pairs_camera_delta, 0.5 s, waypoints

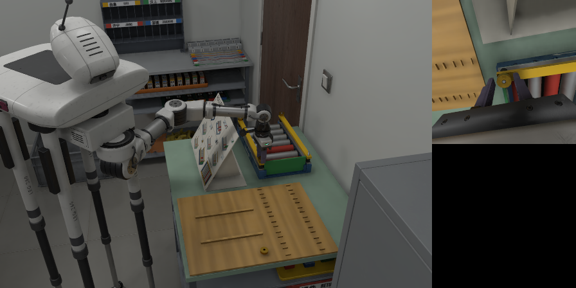R 200 60 1859, 2 84 54, -26 -52 81, 40. Base. Camera 1169, -2 -84 -54

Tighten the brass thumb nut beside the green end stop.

position x=+0 y=+0 z=+0 rotation rx=-1.0 ry=-46.0 rz=-29.6
